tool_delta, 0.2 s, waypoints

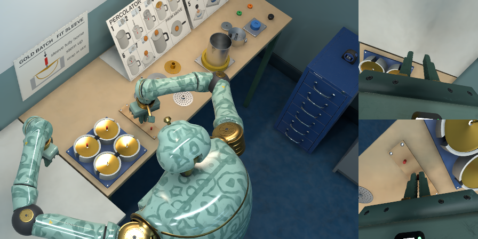R 72 1698 1067, -1 100 0, -87 -1 -50, 6. L -275 1610 812, -1 100 -2, -87 0 49, 24. Base. Camera 2559, 11 84 53, 99 -13 0

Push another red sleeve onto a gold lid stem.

R520538477500500500494 L500500500 B500500500
